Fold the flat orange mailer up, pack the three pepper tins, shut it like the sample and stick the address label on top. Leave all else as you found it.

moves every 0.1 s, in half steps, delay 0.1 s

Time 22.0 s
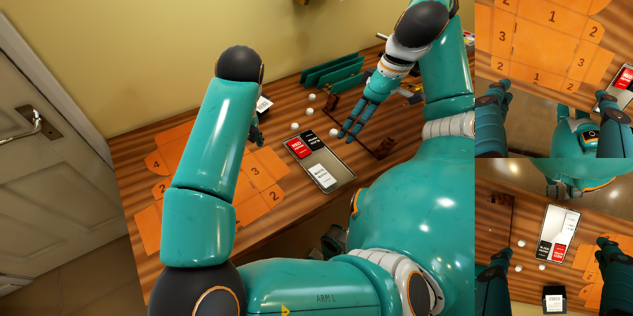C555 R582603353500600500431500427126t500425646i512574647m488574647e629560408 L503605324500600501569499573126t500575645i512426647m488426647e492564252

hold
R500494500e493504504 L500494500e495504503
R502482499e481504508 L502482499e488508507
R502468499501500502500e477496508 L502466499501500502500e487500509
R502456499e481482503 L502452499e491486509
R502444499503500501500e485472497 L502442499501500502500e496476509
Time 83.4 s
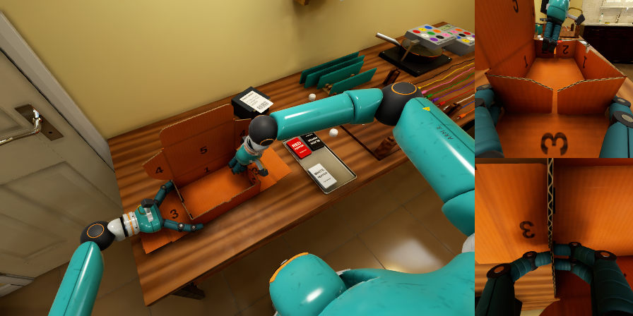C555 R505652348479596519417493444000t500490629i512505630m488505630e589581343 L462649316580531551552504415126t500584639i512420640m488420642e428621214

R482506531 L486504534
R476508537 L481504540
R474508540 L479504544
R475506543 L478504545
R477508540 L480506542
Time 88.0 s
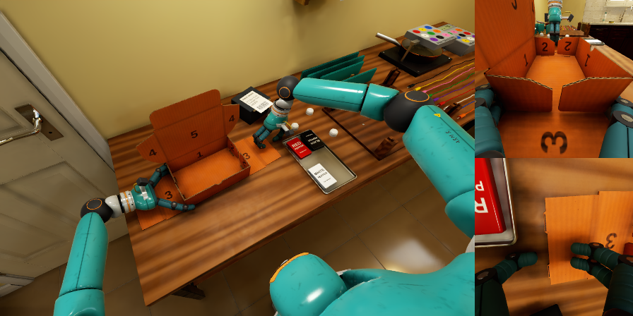C555 R529658378483598489417480448045t500468629i512531630m488531630e599586343 L454651333580531551552505415126t500588637i512416640m488418642e435618235

R482420484t500499501
R474404474502502497500t500502499e495448504
R452412460509502487500t500502498e463444502
R429432448511500479500e426452500
R411450439513500475500t500501499
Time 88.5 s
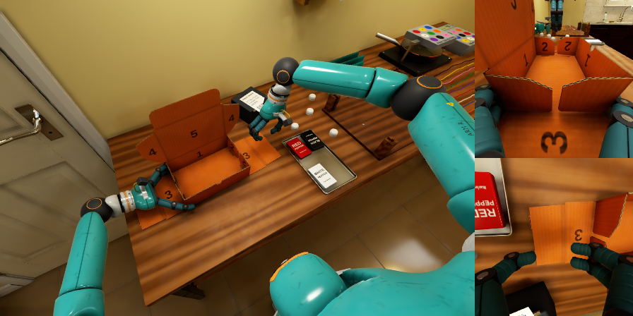C555 R521638370489599493416487448046t500467630i512531630m488531630e593573343 L454650333580531551552505415126t500588637i512416640m488418642e435618235

R406470435512500477500
R403486436510500485500
R401500437505500492500
R402510438e403502466 L500500500
R403516440e408506462
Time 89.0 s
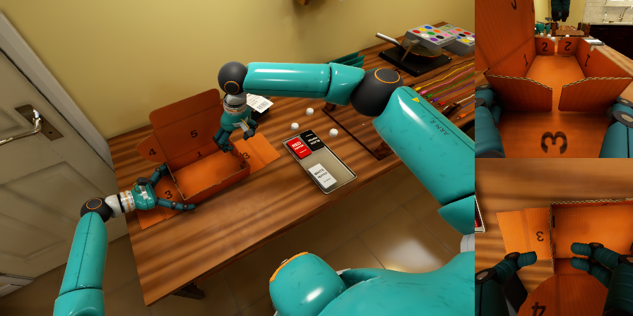C555 R495632354503600502415504447046t500468629i512531630m488531630e564571337 L454651333580531551552505415126t500588637i512416640m488418642e435618235

R415534448e418520462
R433558457e433534464
R458576473
R478586486
R490580494 L500502500
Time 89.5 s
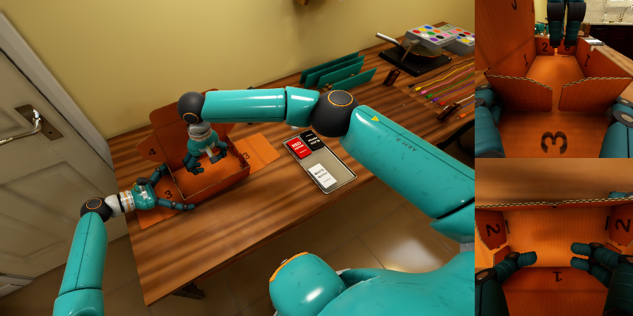C555 R477646342503600501415504447046t500468629i512531630m488531630e548580329 L454651333580531551552505415126t500588637i512416640m488418642e435618235

R494562498
R499550502
R500540500
R500524500 L502496501498500499500
L503492502
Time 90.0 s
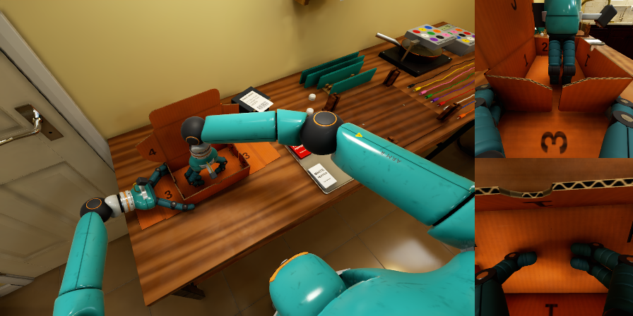C555 R476659342502600501415503447045t500468629i512530629m488530629e546586327 L454651333580531551552505415126t500588637i512416640m488418642e435618235

Ri500502502m500502502 L505490503497500498500
Ri500502503m500503503 L506486506497500498500m500508503
Ri500503503 L506482506497500498500
Ri500503504m500504504 L507480507497500498500
Rt500501501i500504504 L508484505497500498500
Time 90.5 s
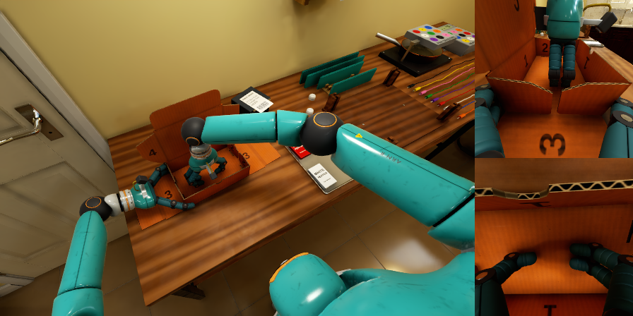C555 R476659342502600501415502447044t500468629i512529629m488529629e547587327 L454649333580531551553501415126t500588637i512416640m488418641e434617235

Rm500505504 L508488505
Ri500505504
Ri500506504m500506504 L507494504
L507496504
Rt500500501i500506505m500507505
Ri500507505 L507496504500502500500
hold
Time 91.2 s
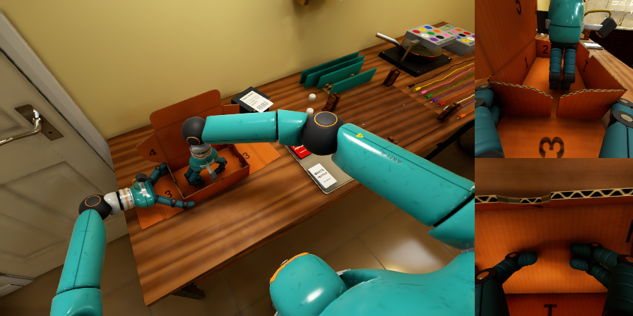C555 R476659342502600501415502447044t500468630i512529630m488529630e547586327 L454648333581531550553500415126t500587637i512416640m488418641e434616236

Rm500508504
R503512499i500508504
R503492502t500499500m500509504 L504498505
R503464502i500508504 L501500503
R500426500t500500499i500506502e501452506
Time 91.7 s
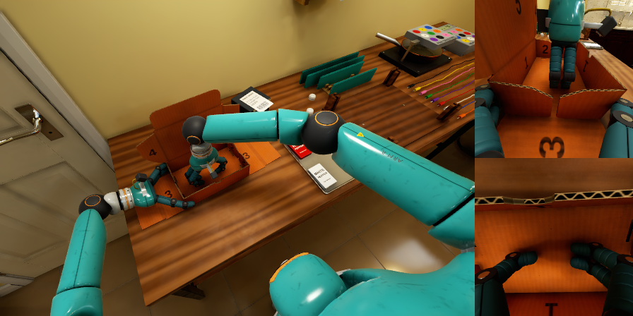C555 R476657342502600501415502447049t500468630i512534633m488535633e548585328 L454648334581531550553500415126t500587637i512416640m488418641e435617236

R505400503i500497498m500497498e506438509 L499500497500500500500
R522402514i500495497m500494497e524442518
R542420527i500495497
R569446544
R589472557t500499500i500498499
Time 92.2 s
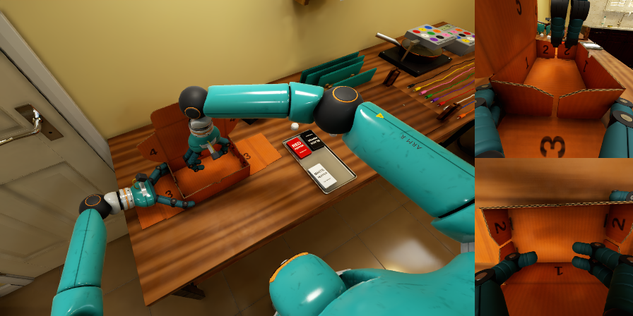C555 R482634346503600502415503447047t500468629i512532631m488532631e557571334 L454648333581531550552500415126t500587638i512417640m488419642e435617236

R599490561497500501500
R601496562496500502500e597494534
R599508561495500508500e604500526
R597522560490500515500e610514521
R594538560486500522500t500501500e613530513
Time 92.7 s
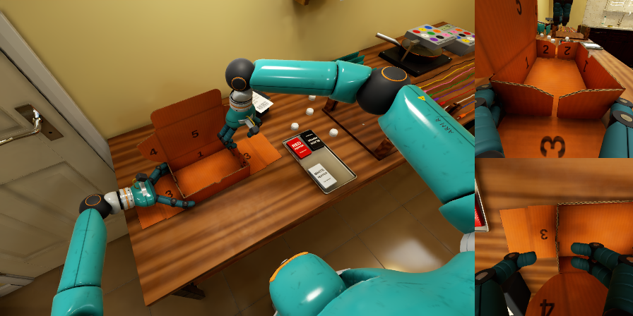C555 R509633362498600499415498447047t500467629i512531630m488532631e585572343 L454648333581531550552500415126t500587638i512417640m488419642e435616236

R589552557484500525500e601540505
R576566548488500519500e575542498
R558580539494500510500e543542496
R534578522
R516562512
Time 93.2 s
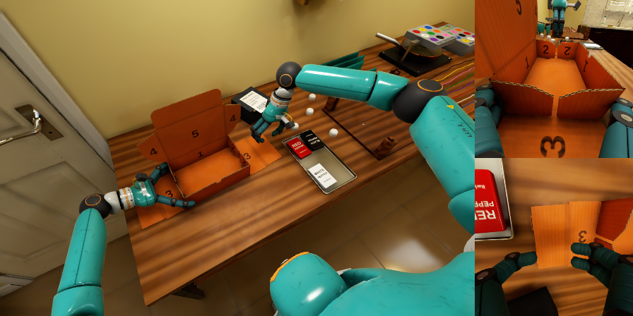C555 R529650375482598488417479448046t500468629i512531630m488532631e602582343 L455648333581531550552500415126t500587638i512417640m488419642e435617236

R504548505
R502540501 L500500500
R498524499
Rt500499501
hold
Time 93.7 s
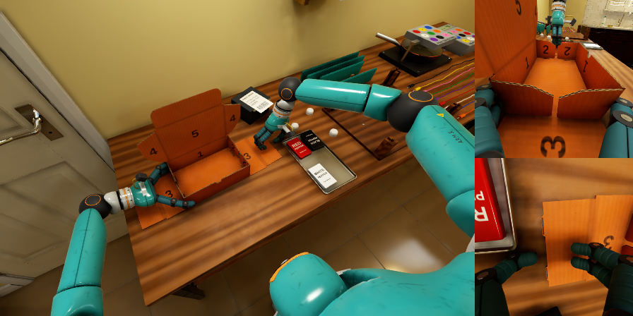C555 R530658376482598489417479448045t500469628i512531630m488532631e601586342 L455648333581531550552500415126t500587638i512417640m488419642e435616236

hold
R494510487499502502500t500498502
R488510478
R485510476t500499503
R483510482t500499503
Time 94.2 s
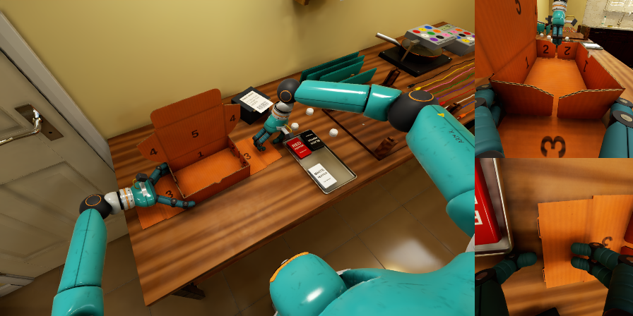C555 R528658374483598491416480449046t500468628i512531630m488532631e601586343 L455648333581531550552500415126t500587638i512417640m488419642e435617236

R487510487
R491510492t500500503
R494508491496500502500t500500503
R494506491
R495500492t500501503
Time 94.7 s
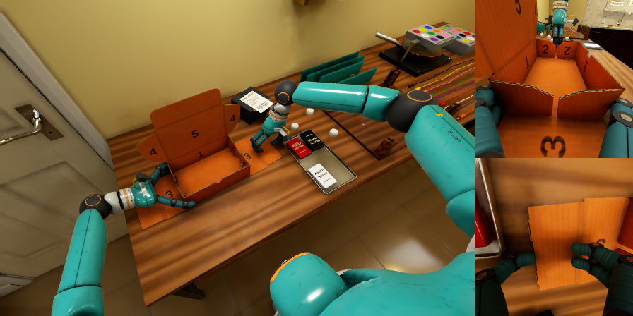C555 R527658373483598490416480449048t500466629i512531630m488532631e601586343 L454648333581531550552500415126t500587638i512417640m488419642e435617236

R496494495t500502502
R496486495
R496476495t500504500
R492468495498500503500
R490466494497500505500t500505499
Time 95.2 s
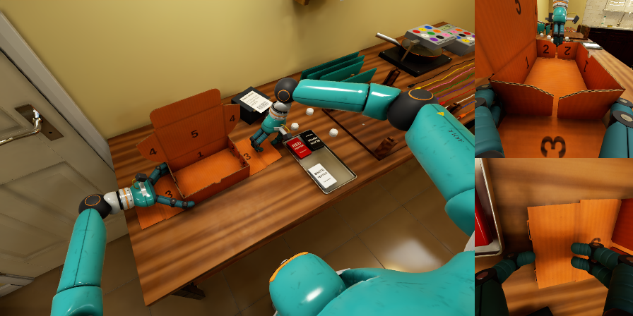C555 R526654372482598489416479449049t500465632i512531630m488532631e601584343 L454648333581531550552500415126t500587638i512417640m488419642e434616236

R485464490494500510500t500505498e504484500
R481462488490500515500
R478462486487500520500t500506497
R475462484485498524500
R466460478485498524500t500506497
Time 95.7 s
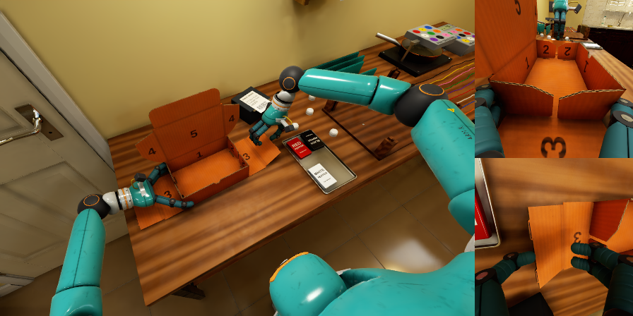C555 R523645370471594482419466452048t500466631i512531630m488532631e604582343 L454648333581531550552500415126t500587637i512417640m488419642e435616236

R458458473486500522500t500505498
R454458471490500515500t500500499
R451460469494500510500t500497501
R443468463498500503500
R438478463501500498500e457484504
